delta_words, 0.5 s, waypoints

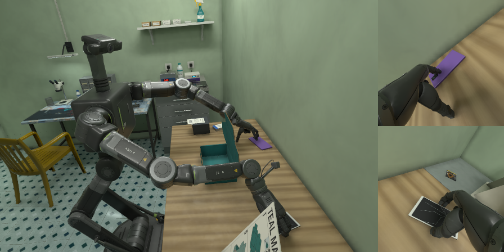R 264 682 550, 21 98 4, 35 -3 -94, 65, tips 15 5 125, 23 84 125, 7 86 125, -10 40 65, -22 39 59. L 296 679 1151, 5 100 1, -100 5 -5, 96, tips 15 12 123, 24 -106 124, 8 -111 124, -10 -40 66, -21 -39 60. Base. Camera 1548, -4 44 90, 100 8 0

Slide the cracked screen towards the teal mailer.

R left 15 down 2 away 5 ccw 7 close 21t500509500i500495500m500495500r500500494l501500495 L left 31 down 4 away 28 cw 4 tipleft 1t500497501i500502501m498512503r500500500l500500500 B500500500
